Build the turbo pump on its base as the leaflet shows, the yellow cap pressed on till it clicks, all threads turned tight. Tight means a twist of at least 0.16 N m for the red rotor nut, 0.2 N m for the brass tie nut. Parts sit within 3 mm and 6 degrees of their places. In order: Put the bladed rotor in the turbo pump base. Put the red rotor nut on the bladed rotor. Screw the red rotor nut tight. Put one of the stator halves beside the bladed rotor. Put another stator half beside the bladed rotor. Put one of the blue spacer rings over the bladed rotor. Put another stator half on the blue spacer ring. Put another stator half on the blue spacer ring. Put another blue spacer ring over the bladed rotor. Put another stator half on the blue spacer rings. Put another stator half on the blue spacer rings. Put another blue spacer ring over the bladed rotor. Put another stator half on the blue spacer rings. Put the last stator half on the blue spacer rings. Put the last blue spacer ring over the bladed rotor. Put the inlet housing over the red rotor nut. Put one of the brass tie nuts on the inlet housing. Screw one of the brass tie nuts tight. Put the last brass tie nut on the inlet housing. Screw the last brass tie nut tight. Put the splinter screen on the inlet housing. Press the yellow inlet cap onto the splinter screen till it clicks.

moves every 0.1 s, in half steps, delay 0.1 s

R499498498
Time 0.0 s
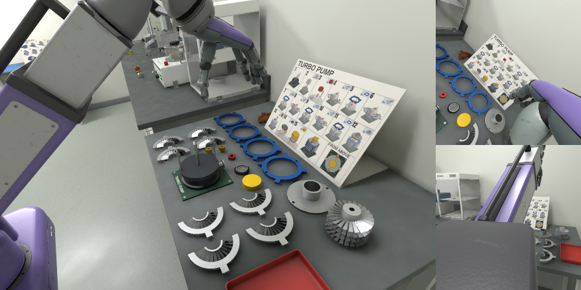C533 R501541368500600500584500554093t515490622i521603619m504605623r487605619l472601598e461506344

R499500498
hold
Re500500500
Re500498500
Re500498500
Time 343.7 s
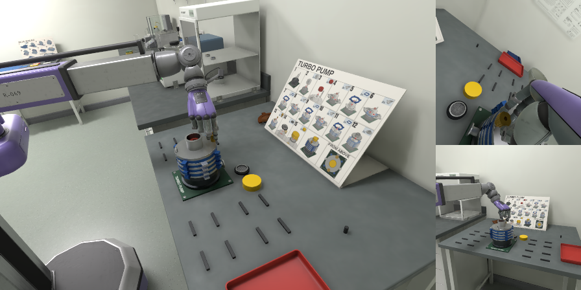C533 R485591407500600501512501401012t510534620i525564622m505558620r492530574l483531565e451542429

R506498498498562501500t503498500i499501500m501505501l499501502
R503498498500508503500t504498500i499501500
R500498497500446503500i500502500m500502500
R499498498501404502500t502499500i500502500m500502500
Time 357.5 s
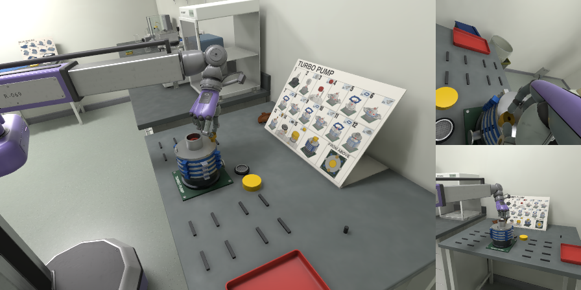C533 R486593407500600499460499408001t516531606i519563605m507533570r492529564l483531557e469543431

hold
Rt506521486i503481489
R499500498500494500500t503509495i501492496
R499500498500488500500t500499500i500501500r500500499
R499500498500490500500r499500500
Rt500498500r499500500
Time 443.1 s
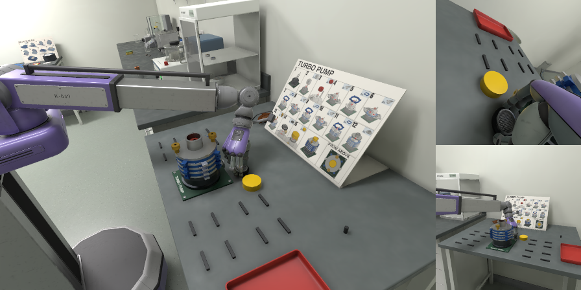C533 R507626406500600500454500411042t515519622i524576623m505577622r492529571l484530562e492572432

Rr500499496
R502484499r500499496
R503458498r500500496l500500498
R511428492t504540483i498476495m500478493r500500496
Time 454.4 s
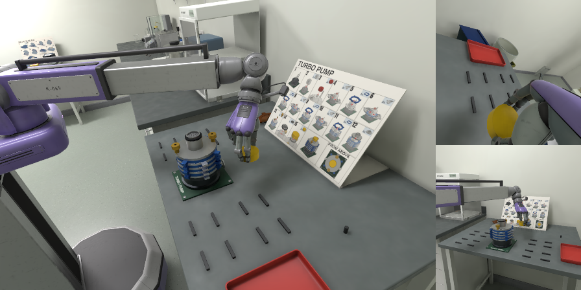C533 R511596389500600500456500410049t516515622i524578623m505579623r492528565l483531556e495545417

R419432530500484500500
R405444532500482500500
R400454531500480500500
R397462531500480500500
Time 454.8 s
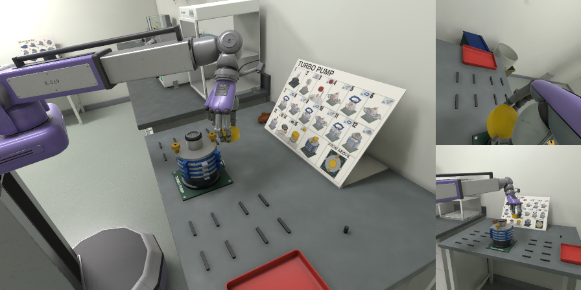C533 R497582394501600501465501406049t516515622i524578623m505579623r492528565l483531556e477534422

R395472532500478503500
R407492528500478503500
R435518519501480502500
R467528509500488500500
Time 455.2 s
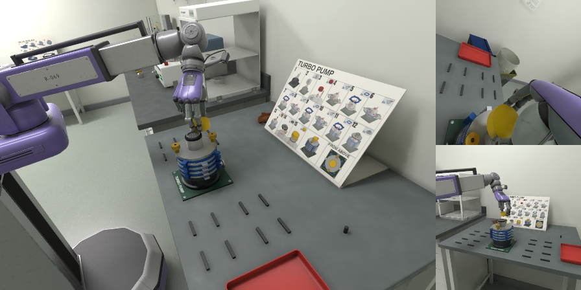C533 R477577400500600500480500402049t516515622i524578623m505579623r492528565l483531556e454530428

R488518504500494500500t503545481r500501498
hold
hold
hold
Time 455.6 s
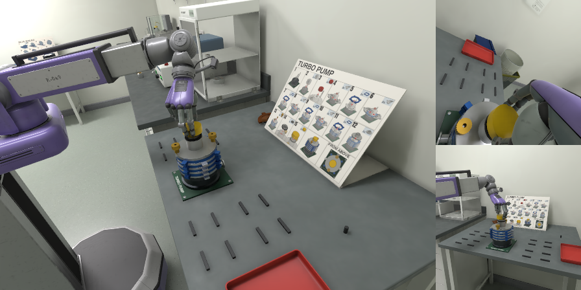C533 R473581402500600500486500401049t515515622i524578623m505579623r492529564l483531556e448533429

hold
hold
R499500498
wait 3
R500500500
R499502498501500502500
R499504498
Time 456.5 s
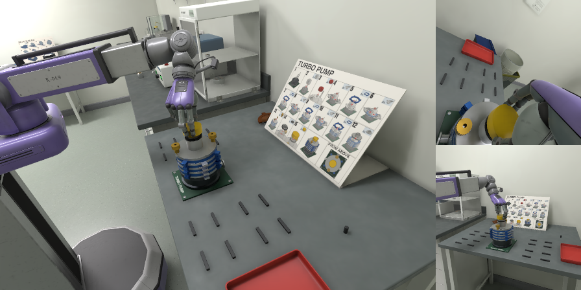C533 R473581402500600500486500401049t515515622i524578623m505579623r492529564l483531556e448533429

R499508498
R499510498
R499512498
R499512498
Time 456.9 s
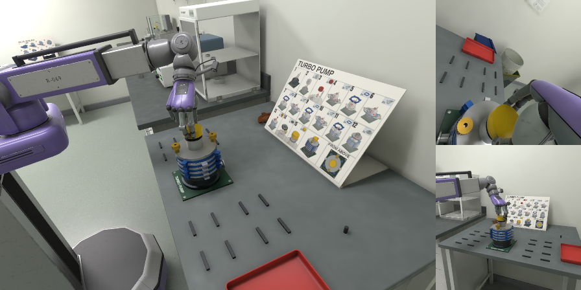C533 R473583401499600501486501401049t515515622i524578623m505579623r492529564l483531556e448534429

R500512500
R500510500
R498510501
R498512501
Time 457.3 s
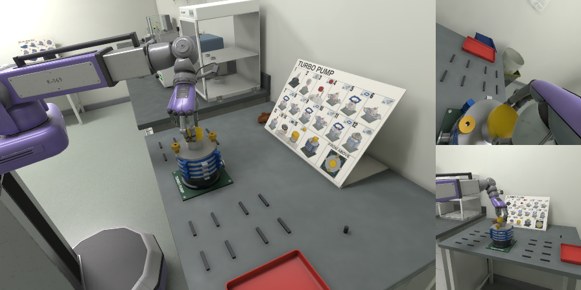C533 R473585401499600501486501401049t515515622i524578623m505579623r492529564l483531556e448536429

R498510501
hold
R499500498
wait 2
R500504500
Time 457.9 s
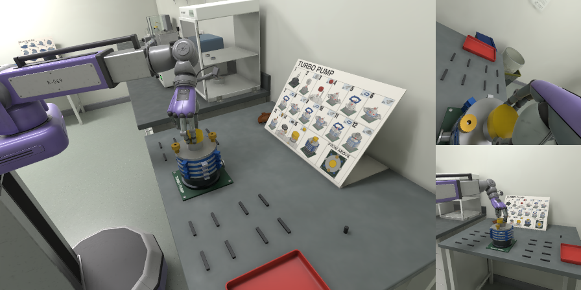C533 R473587401500600501486501401049t515515622i524578623m505579623r492529564l483531556e448538429

R500508500
R500510500
R500514500
hold
Ri497475495m501474492
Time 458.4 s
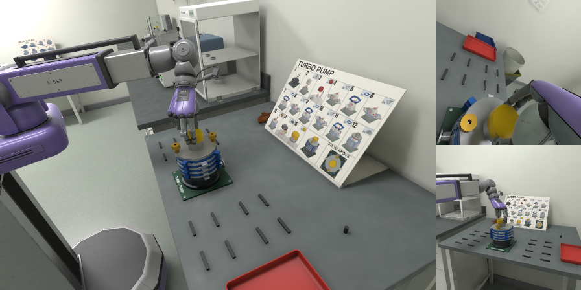C533 R473587401500600501486501401049t515515622i524578623m505579623r492529564l483531556e448538429

hold
hold
R500506500
R500502500
R502498499
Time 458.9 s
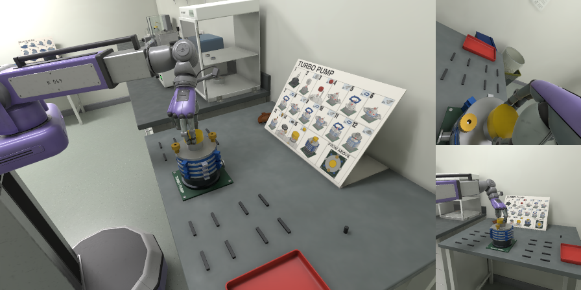C533 R473587401500600501485501401049t515515622i524579623m508580623r492529564l483531556e448538429

R499494498
R499492498
hold
hold
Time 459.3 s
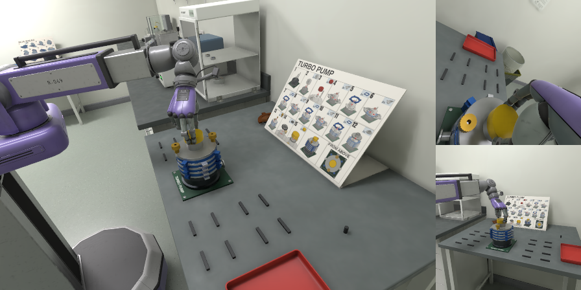C533 R473587401499600501485501401050t514515622i524579623m508580623r492529564l483531556e448538429

R500496500t502525494i498487499m499487497r500500499
Rt501500500i500501500m500500499r500500501l500500501
Rt500499500m500501500r499500500l500500499
Rr500500499l500500499
R499498498t500500499i499500500m501500500r500500499l501500500
Ri500501500m500501500l500500501
Rt500496500i500505500m500505500r500500501
Rt501493500i500507500m499507500r500501505l500500506
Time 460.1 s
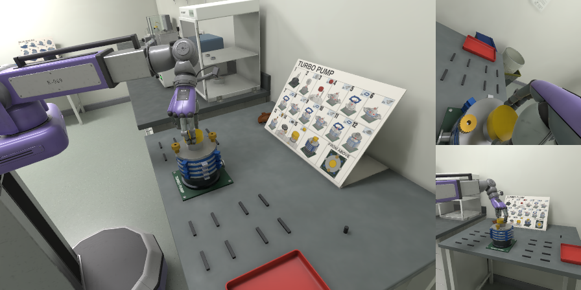C533 R473587401500600501486501401055t514512622i523581623m508582623r492529564l483531556e448538429

R500496500t501496500i500504500m499504500r500501506l500500510
R500480500t501498500i500505500m499504500l500499508
R497460500i500502500m499502500r499500506l500501505
R490442497t500501500i500501500m500501500r499500505l500502504
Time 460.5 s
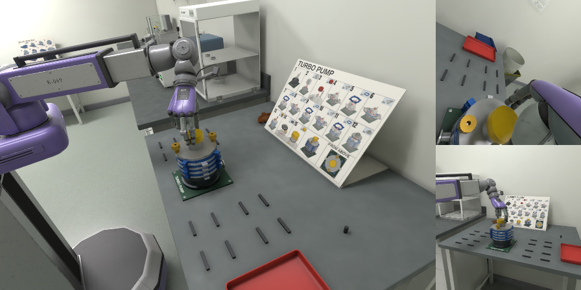C533 R473585401500600501486501401066t515506622i524587623m507588623r492530570l482531564e448537429

R483434493i500498500m500499500r499500505l500502504
R464430486r500501503
R449432480r500501502
R446442479l500500502
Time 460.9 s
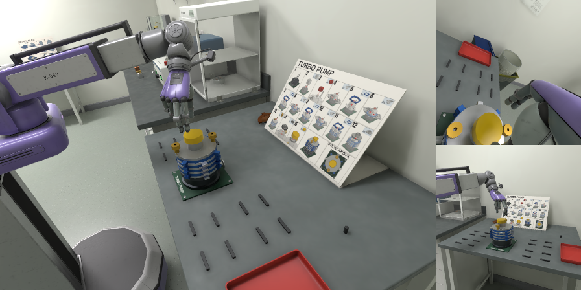C533 R470573400500600501486501401066t515507622i524587623m507589623r491530577l482532568e445527428

R459458483r500501501
R476476490
Rl501500501
hold
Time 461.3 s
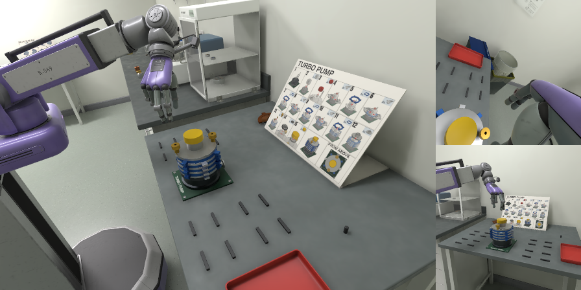C533 R461564397500600501486501401065t515508622i524587623m507588623r491531578l482532570e437520425

hold
Rl500500501
hold
hold
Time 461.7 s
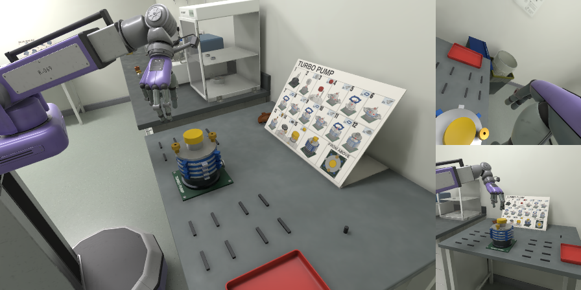C533 R461564397500600501486501401065t515508622i524587623m507588623r491532578l482532570e437519425

hold
hold
hold
hold
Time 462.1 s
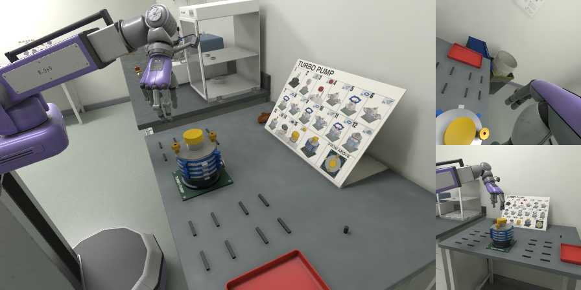C533 R461564397499600501486501401065t515508622i524587623m507588623r491532578l482532571e437519425

hold
hold
hold
hold
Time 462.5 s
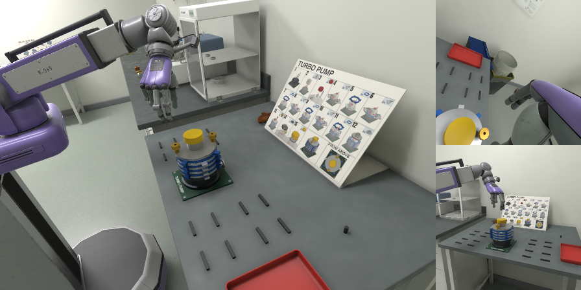C533 R461564397500600501486501401065t515508622i524587623m507588623r491532578l482532571e437519425

done
